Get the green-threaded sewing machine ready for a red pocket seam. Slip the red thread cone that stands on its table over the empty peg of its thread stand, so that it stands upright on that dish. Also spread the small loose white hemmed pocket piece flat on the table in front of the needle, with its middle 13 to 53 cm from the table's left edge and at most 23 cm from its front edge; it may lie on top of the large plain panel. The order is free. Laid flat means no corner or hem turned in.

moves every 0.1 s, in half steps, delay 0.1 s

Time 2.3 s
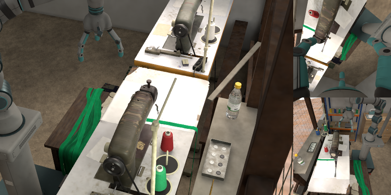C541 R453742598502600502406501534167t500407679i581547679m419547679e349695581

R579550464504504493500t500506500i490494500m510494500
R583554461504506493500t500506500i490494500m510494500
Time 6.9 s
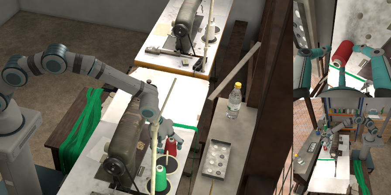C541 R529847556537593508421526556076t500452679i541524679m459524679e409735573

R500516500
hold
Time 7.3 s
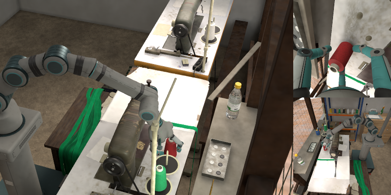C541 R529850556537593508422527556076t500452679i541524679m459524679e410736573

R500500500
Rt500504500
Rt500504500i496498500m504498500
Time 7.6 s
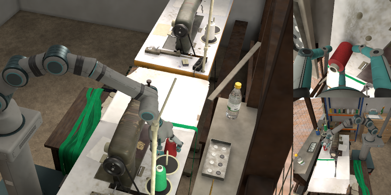C541 R529850556537593508422527556069t500455679i538522678m462522678e410736573

Rt500504500i496498500m504498500
Rt500504500
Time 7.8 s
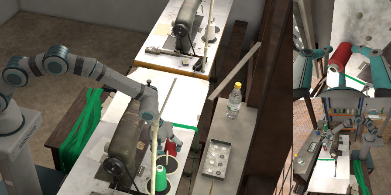C541 R529850556537593508422527556064t500458679i536521678m464521678e410736573

Rt500504500i496498500m503498500
Rt500504500i497498500m503498500
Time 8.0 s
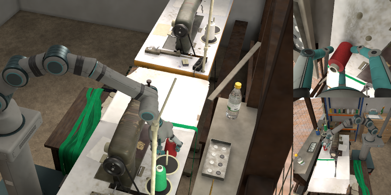C541 R529850556537593508422527556060t500460679i534520678m466520678e410736573

Rt500504500i497498500m504498500
Rt500504500i497498500m499500500
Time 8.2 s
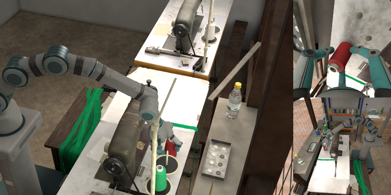C541 R529850556537593508422527556055t500463679i532519678m467519679e410736573

Rt500504500i497498500
Rt500499500i497498500
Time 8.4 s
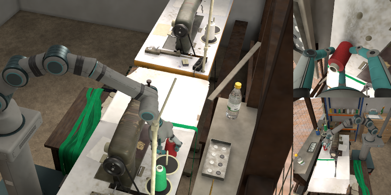C541 R529850556537593508422527556053t500465679i531518678m467519679e410736573

Ri496498500
Ri496498500
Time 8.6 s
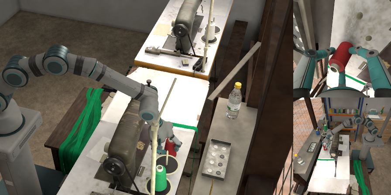C541 R529850556537593508422527556053t500464679i528516679m466520679e410736573

Rt500504499i497498499m504498499
Rt500509497i492496496m510495496
Rt500513496i487493493m516491494
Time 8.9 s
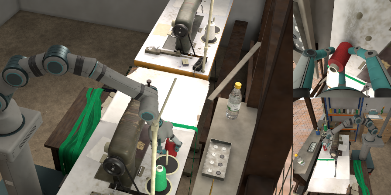C541 R529850556537593508422527556050t500465678i527516679m466519679e410736573

Rt500512496i487492493m515491494
hold
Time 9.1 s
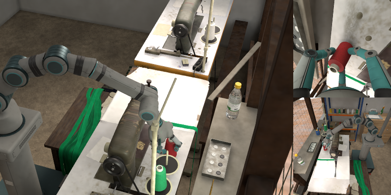C541 R529850556537593508422527556047t500467678i526515678m468519678e410736573

Ri488493494
hold
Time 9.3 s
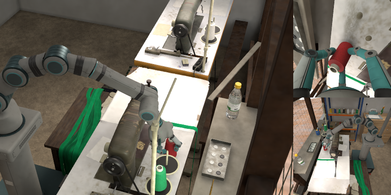C541 R529850556537593508422527556047t500467678i526515678m468519678e410736573

hold
R500480500
R500460500
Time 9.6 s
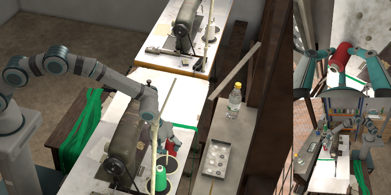C541 R528849556537593508421526556047t500467678i526515678m468520678e409735573

R502434499
R500420500
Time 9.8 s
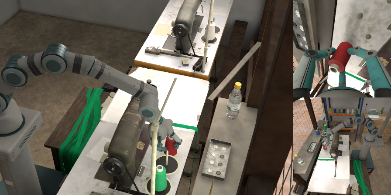C541 R529842556537593508422527556047t500467678i526515678m468520678e407732573

R499404498
R498398492499502502500
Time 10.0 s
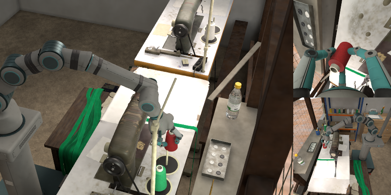C541 R528832556537592508422527556047t500467678i526515678m468520678e405728573

R497394474499506502500
R493398458501510504500i487494494m513489494
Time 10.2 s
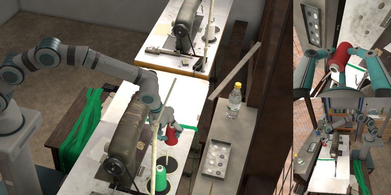C541 R528820554537593506423527558047t500467678i526515678m468520678e402725572

R491404451501512504500
R493404450501512504500
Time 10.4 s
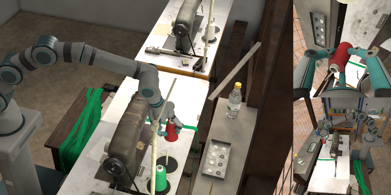C541 R527809548536593505425525561047t500467678i526515678m468519678e400723571

R493402450499512502500
R492404448499512502500
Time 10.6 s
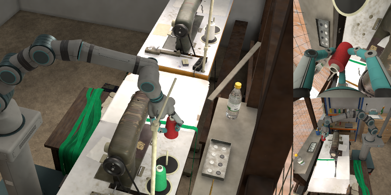C541 R526799543535593503428525565047t500467678i525515677m468519678e399721569

R491406444501512504500
R488414435501512504500
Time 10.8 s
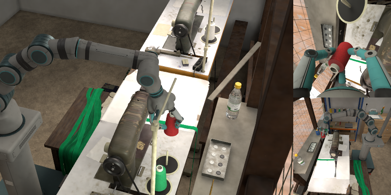C541 R525788537535594502431524568047t500467678i525515677m468519678e399721567

R487432423499512502500
R486450411499514502500i489494495m514490494
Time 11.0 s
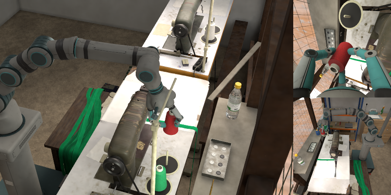C541 R524780528534594500434524571047t500467678i525515677m468519678e399721564

R484474405499514504500
R485492407499512502500
